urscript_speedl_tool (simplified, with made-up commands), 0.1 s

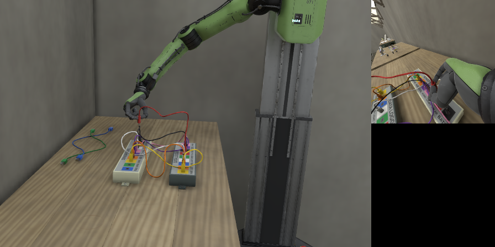R -166 396 1434, 39 69 -61, -83 -1 -55, 2, tips 17 35 107, 18 59 108, 7 45 62, -10 43 55. Base. Camera 543, 1 27 96, 100 -4 0

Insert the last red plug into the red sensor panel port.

speedl(in_tool([-0.026, -0.001, 0.018, -0.12, -0.03, 0.09]), a=5)
rq_move(255)
set_thumb([0.000, 0.000, 0.000])
set_index([0.000, 0.000, 0.000])
set_middle([0.000, 0.000, 0.000])
set_ring([0.000, 0.000, 0.000])
set_base([0.000, 0.000, 0.00])
